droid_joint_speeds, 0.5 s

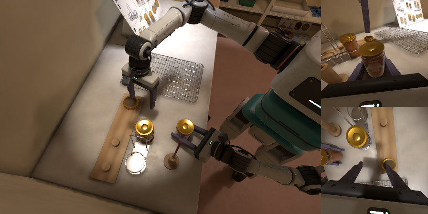R joints 119 76 -116 87 -80 88 -5, 455 -488 1012, 8 7 -99, 25 -97 -5, 90. L joints 30 -11 -51 82 -127 49 -36, 411 -305 942, 11 -92 -37, -99 -12 0, 61. Torso joints 390. Base. Camera 671 -191 1621, -36 -32 -88, -71 70 4

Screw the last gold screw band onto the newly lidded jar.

[-0.17, -0.21, -0.02, -0.58, 0.00, 0.04, 0.12, 0.30, 0.00, 0.00, 0.00, 0.00, 0.00, 0.00, 0.00, 0.60, 0.000, 0.000, 0.000, 0.000]
